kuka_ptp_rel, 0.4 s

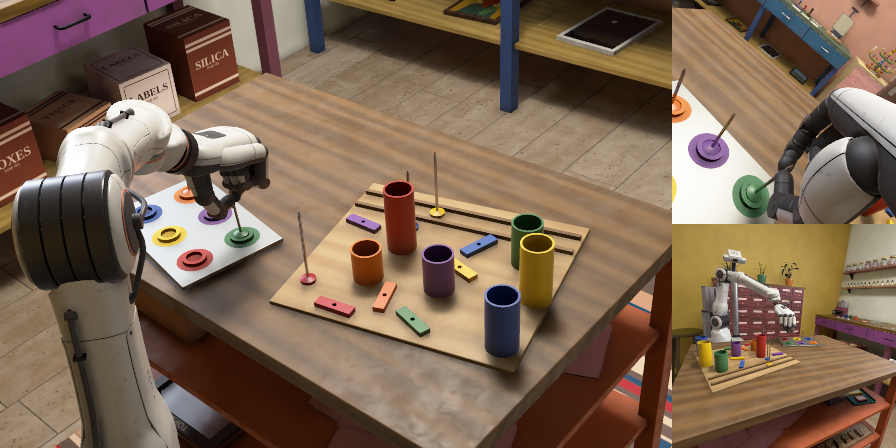R joints -41 4 109 -63 46 63, 578 313 81, 20 1 -98, 98 -1 20, 0, tips 25 56 154, 27 76 156, 10 64 89, -14 61 79, -31 60 72. Torso joints 351. Base. Camera -312 -599 902, 64 51 -57, 57 -82 -10

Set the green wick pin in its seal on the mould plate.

PTP_REL {A1 2.36, A2 2.68, A3 -5.30, A4 10.27, A5 2.49, A6 -11.96}
